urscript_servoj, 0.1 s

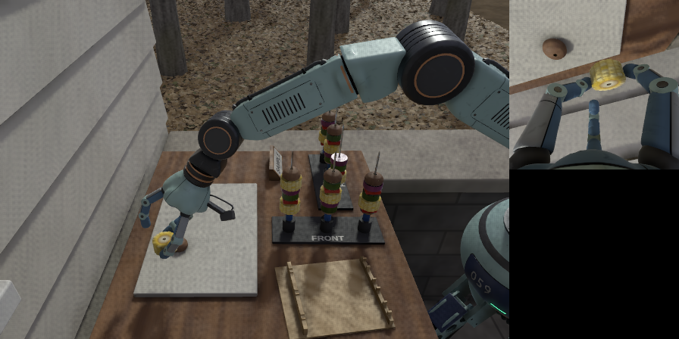R joints 25 43 66 19 31 -60, 680 -289 107, 52 -12 -85, 80 43 43, 51, tips 0 -10 147, 45 27 147, -33 19 147. Torso joints 211. Base. Camera 724 314 656, -31 -76 -57, -92 38 -1
servoj([0.4292, 0.7510, 1.1574, 0.3297, 0.5381, -1.0509])
rq_move(163)
set_thumb([0.000, -0.010, 0.147])
set_index([0.045, 0.027, 0.147])
set_middle([-0.033, 0.019, 0.147])
set_torso([0.211])
set_base([0.000, 0.000, 0.0000])

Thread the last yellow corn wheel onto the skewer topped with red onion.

servoj([0.4823, 0.6025, 1.3334, 0.3950, 0.5260, -1.1561])
rq_move(170)
set_thumb([0.000, -0.009, 0.147])
set_index([0.042, 0.025, 0.147])
